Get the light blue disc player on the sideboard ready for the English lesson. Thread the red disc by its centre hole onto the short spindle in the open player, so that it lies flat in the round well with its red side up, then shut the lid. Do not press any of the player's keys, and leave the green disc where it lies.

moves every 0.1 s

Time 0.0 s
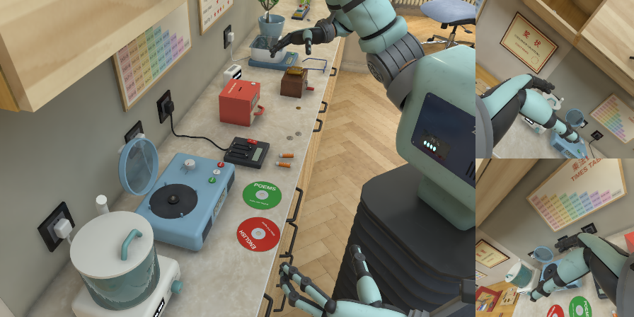C540 R532602481457520412414520547081t513490603i518589604m503590605e544535474 L525602322470506595596500530080t513510603i518411604m503411605e627630278

R501499500 L501499500
Rm500499500
Ri498500500m500484499
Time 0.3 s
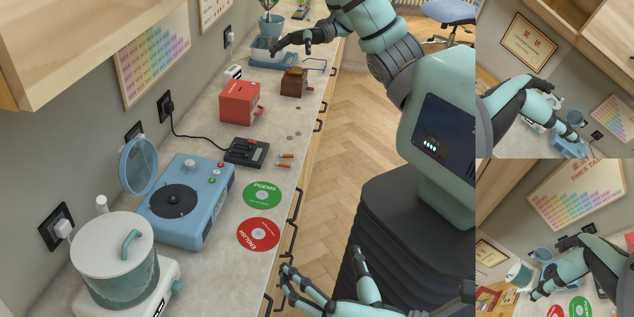C540 R532602481457520412414520547081t513490603i518589604m503588605e544535474 L524602322470506595596500530080t513510603i518411604m503411605e627630278

Ri496500500m500463488
Ri496500500m501453468
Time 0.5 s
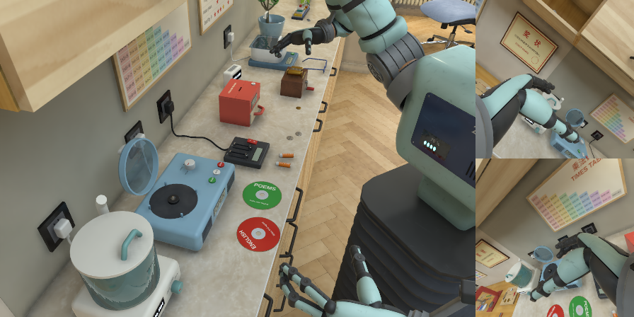C540 R532602481457520412414520547073t513490603i515589604m503561599e544535474 L524602322470506595596500530080t513510603i518411604m503411605e627630278

Ri497500500m502465463
Rm501485474
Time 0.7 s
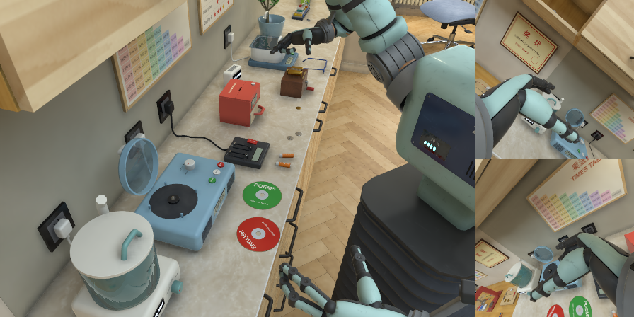C540 R532602481457520412414520547061t513490603i513589604m505538572e544535474 L524602322470507595596500530080t513510603i518411604m503411605e627630278

hold
Rm500499495
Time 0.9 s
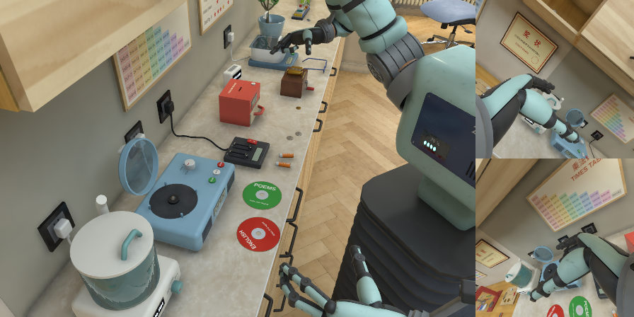C540 R532602481457520412414520547061t513490603i513589604m505537566e544535474 L524602322470507595596500530080t513510603i518411604m503411605e627630278

Rm500500496
R501497501503499499500t500506501i500495501
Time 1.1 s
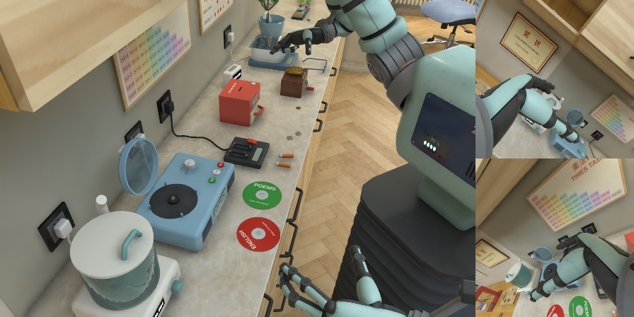C540 R532602481457521412414520547060t513490603i513588604m505537564e544535474 L524602322470507595596500530080t513510603i518411604m503411605e627630278

R501495502508497498500t500509500i500490498
R500493502514496496500t500512495i500488493
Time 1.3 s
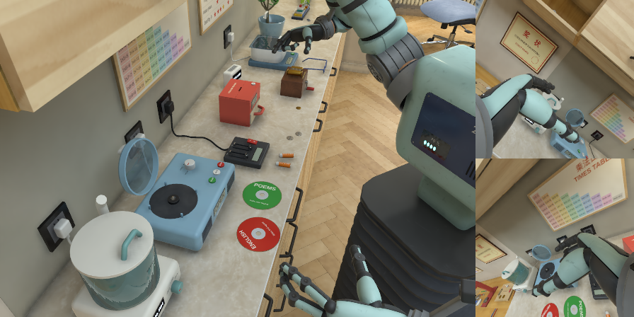C540 R532601482460529413413518546049t513497604i513580604m505537563e543535471 L525602322470507595595500530080t513510603i518411604m503411605e627630278

R500490502520494493500t500509493i500494495
R500488502525492492500t500504494i500496494
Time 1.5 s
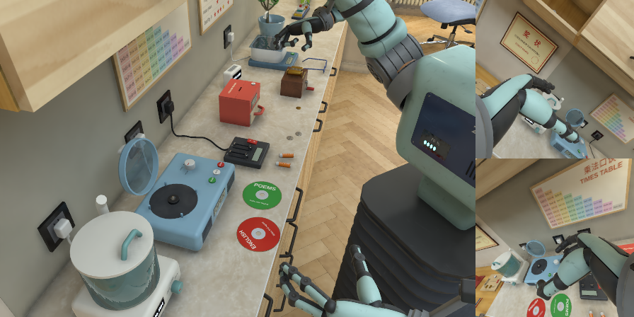C540 R532599483467546418412516544040t513503599i513576599m505537563e540534463 L524602322470507595595500530080t513510603i518411604m503411605e626630278

R499488502528491492500t500502497i500499499
R499488502529491491500t500507500i500492498m500500498
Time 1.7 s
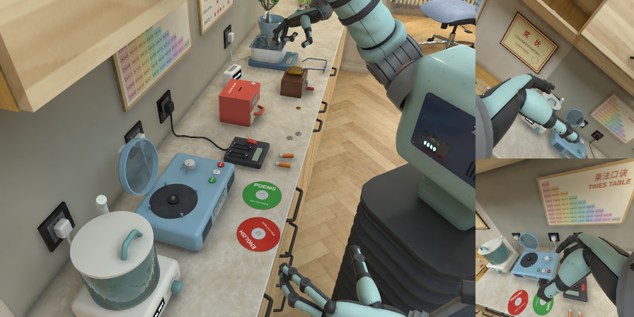C540 R532597483476566428410512541038t513504597i513574598m505537563e537536452 L524602322470507595595500530080t513510603i518411604m503411605e626630278

R499487503529491491500t500501497i500500498m501500500 L502498501
R498488503528491490500t500505499i500496500m500500499
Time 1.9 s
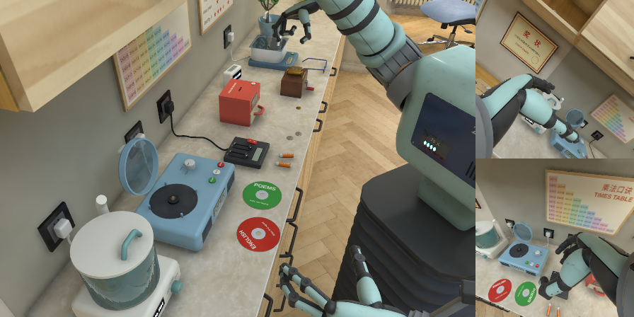C540 R532595484487582444408510537034t513507596i513571596m505537562e534539441 L525602322470506595595500530080t513510603i518411604m503411605e627630278

R498489502528491490500t500509498i500492499m500500497
R498489501528491489500t500498499i500502499m500500501
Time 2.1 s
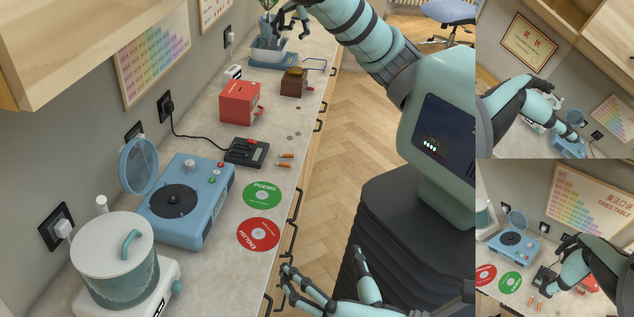C540 R531593485497593463406510533027t513512596i513566597m505537560e531545432 L525602322470507595595500530080t513510603i518411604m503411605e627630278

R498489501528491489500t500495499
R498490500528491489500m500500502
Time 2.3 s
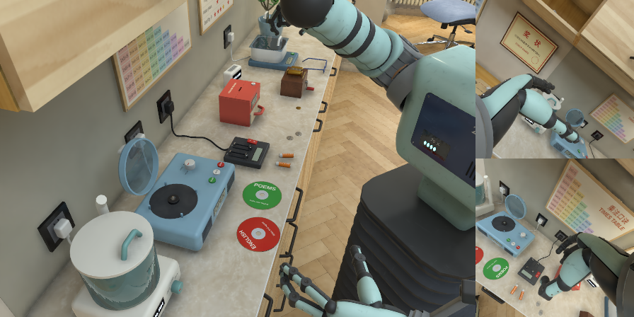C540 R531591486508598484405512529035t513507595i513572596m505537562e529552424 L525602322470507595595500530080t513510603i518411604m503411605e627630278

R498491500528491488500
R498491501528491487500
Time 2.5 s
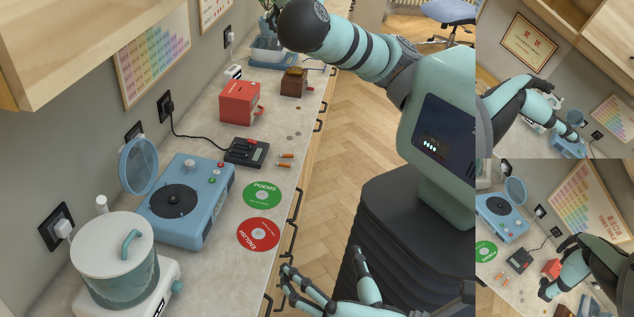C540 R531590486518598507405516525037t513506595i513573596m505537563e527560417 L525602322470506595595500530080t513510603i518411604m503411605e627630278

R497492501527492486500
R497492500527492486500
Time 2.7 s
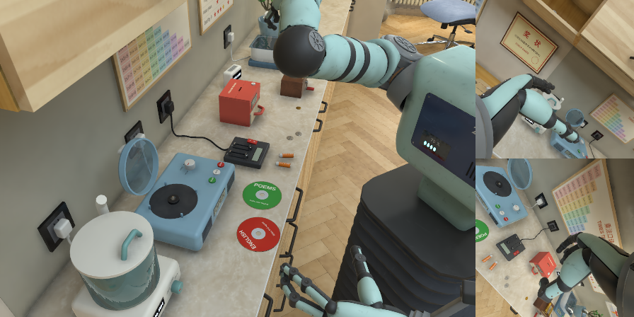C540 R530588487527592529405521523037t513505595i513573596m505537563e526570411 L525602322470507595595500530080t513510603i518411604m503411605e627630278

R497492500527492486500e500546479 Le499500500
R497493500527493485500e502547484
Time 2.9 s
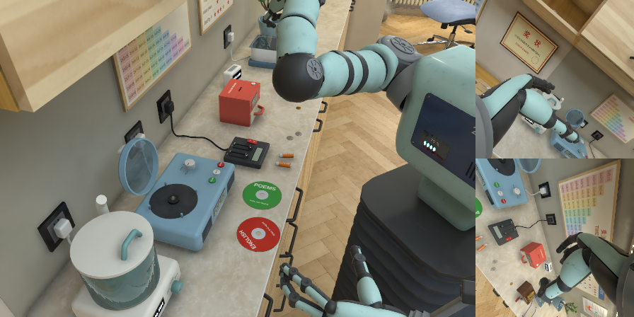C540 R529586487535580549406527522037t513505595i513573596m505537563e526580407 L525602322470507595595500530080t513510603i518411604m503411605e627630278

R497493500527493484500
R497494500527494483500
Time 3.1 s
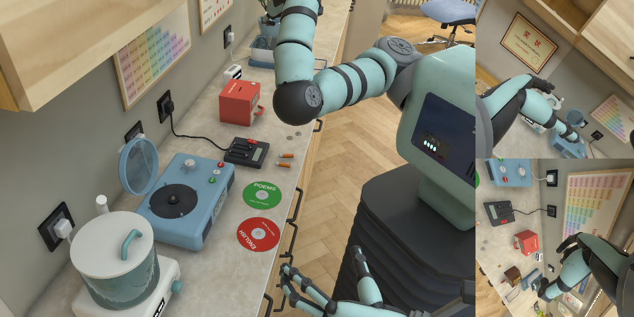C540 R529584487541563566409534524037t513505595i513573596m505537563e526591404 L525602322470506595595500530080t513510603i518411604m503411605e627630278

R496494500526495483500
R496494500526495483500e501559510
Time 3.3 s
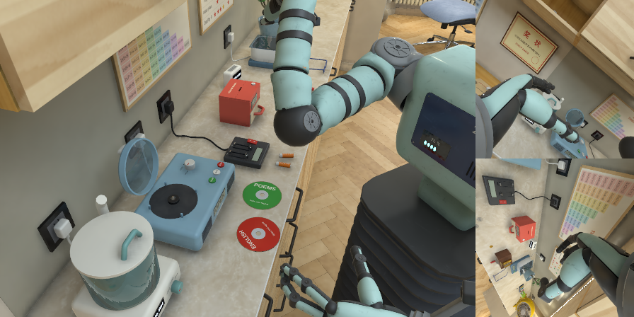C540 R528582487545543579413540528037t513505595i513573596m505537563e527603403 L525602322470506595595500530080t513510603i518411604m503411605e627630278

R496495500526495482500e497566524
R496496499526497482500e498567535
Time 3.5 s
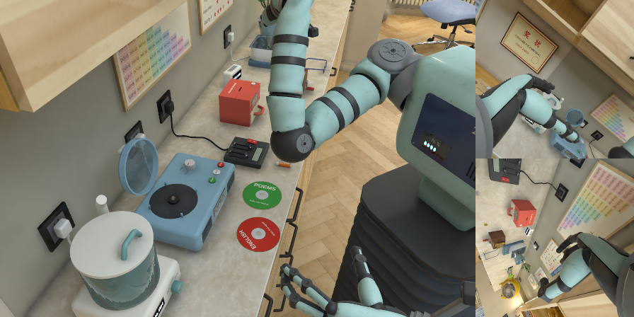C540 R527580487546525585416545532037t513505595i513573596m505537563e527617408 L525602322470506595595500530080t513510603i518411604m503411605e627630278

R496496499526498482500e502564544
R495496498526500482500e506559552
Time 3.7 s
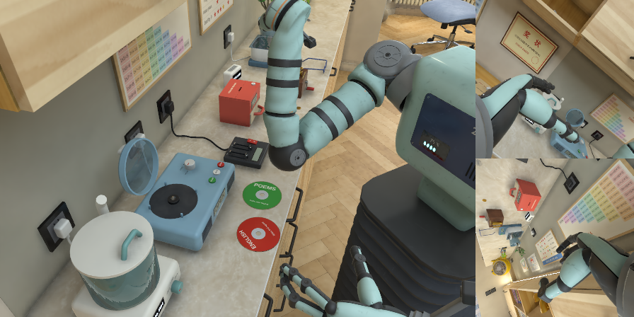C540 R525578486546494589424549543037t513505595i513573596m505537563e527632417 L525602322470506595595500530080t513510603i518411604m503411605e627630278

R495496497527501482500e512553552
R495498496527502483500e518547545
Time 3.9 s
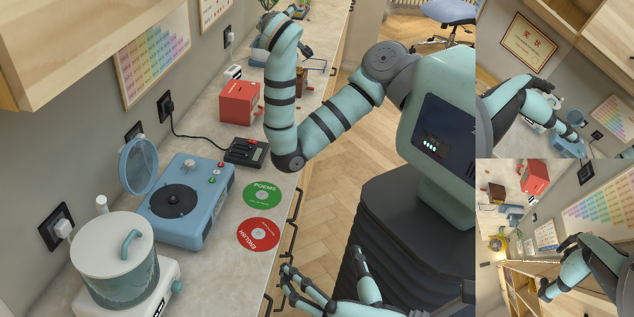C540 R524577485544470584431549554037t513505595i513573596m505537563e530644429 L525602322470507595595500530080t513510603i518411604m503411605e627630278

R496499494527502484500e523541542
R495501491527503484500
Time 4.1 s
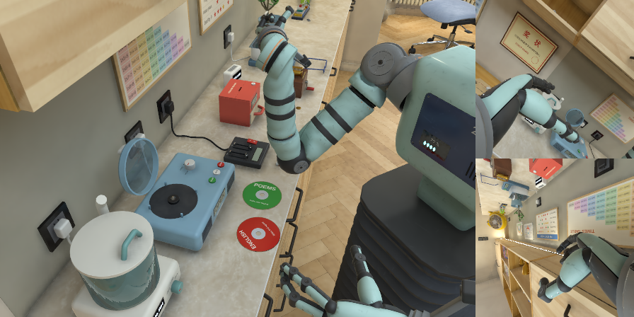C540 R523576483540447575438545565037t513505595i513573596m505537563e535653438 L525602322470506595596500530080t513510603i518411604m503411605e627630278

R494502490528504485500
R494504490529504486500
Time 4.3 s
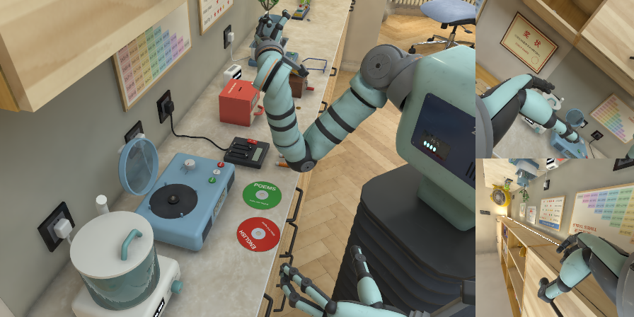C540 R521577479535428560445536575037t513505595i513573596m505537563e541660448 L525602322470506595596500530080t513510603i518411604m503411605e627630278

R495506489529504486500
R495508487529503487500
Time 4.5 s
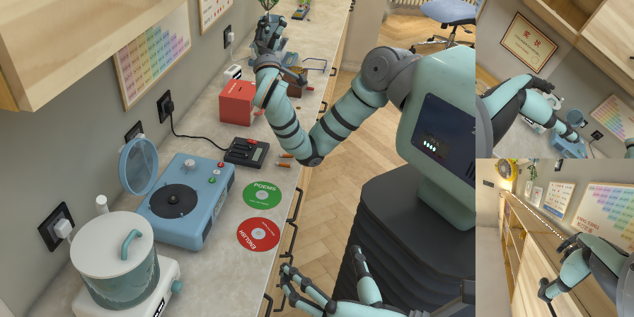C540 R519578476528413541451524584037t513505595i513573596m505537563e549666459 L525602322470506595596500530080t513510603i518411604m503411605e627630278

R495510485529503488500
R495512483529503488500
